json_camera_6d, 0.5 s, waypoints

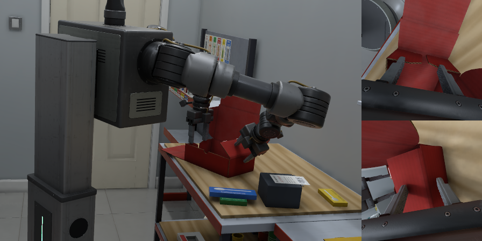R 229 115 1741, -34 49 80, 43 84 -33, 61. L 70 74 1896, -8 97 24, 72 -11 69, 69. Base. Camera 599, 8 -97 -23
{"right": {"position": [0.229, 0.115, 1.741], "rotation": [0.836, -0.239, 0.495, 0.434, 0.839, -0.328], "gripper": 0.061}, "left": {"position": [0.070, 0.074, 1.896], "rotation": [-0.693, -0.226, 0.685, 0.717, -0.112, 0.688], "gripper": 0.069}, "base": [0.000, 0.000, 0.000]}

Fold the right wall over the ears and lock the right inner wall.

{"right": {"position": [0.220, 0.136, 1.757], "rotation": [0.773, -0.311, 0.553, 0.621, 0.545, -0.563], "gripper": 0.039}, "left": {"position": [0.069, 0.082, 1.901], "rotation": [-0.692, -0.228, 0.685, 0.717, -0.104, 0.689], "gripper": 0.070}, "base": [0.000, 0.000, 0.001]}
